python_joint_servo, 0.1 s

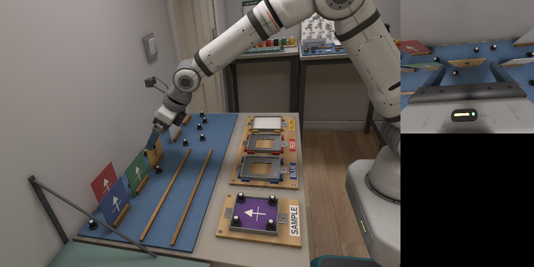R joints -1 26 94 -7 25 9, 737 1 113, 58 -4 -82, -6 -100 1, 107. Torso joints 415. Base. Camera 403 676 506, 25 -84 -48, -97 -21 -13
arm.servo_j([-0.017, 0.453, 1.644, -0.117, 0.433, 0.164])
arm.gripper.move(0.107)
torso.move(0.415)
base.move(0.000, 0.000, 0.000)

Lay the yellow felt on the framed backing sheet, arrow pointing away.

arm.servo_j([-0.015, 0.490, 1.626, -0.120, 0.413, 0.166])
